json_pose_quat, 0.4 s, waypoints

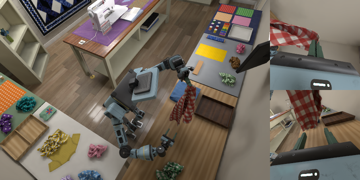R 582 -127 210, 8 99 -12, 100 -8 0, 61. L 576 46 704, 71 -70 -10, 1 -13 99, 2. Base. Camera 609 -642 1576, -34 46 -82, 87 49 -8
{"right": {"position": [0.582, -0.127, 0.210], "rotation": [0.449, -0.551, -0.508, -0.487], "gripper": 0.061}, "left": {"position": [0.576, 0.046, 0.704], "rotation": [0.606, 0.696, 0.256, 0.287], "gripper": 0.002}, "base": [0.000, 0.000, 0.000]}

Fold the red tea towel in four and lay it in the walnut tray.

{"right": {"position": [0.603, -0.114, 0.207], "rotation": [0.509, -0.483, -0.542, -0.463]}, "left": {"position": [0.576, 0.047, 0.704], "rotation": [0.607, 0.695, 0.256, 0.287]}}
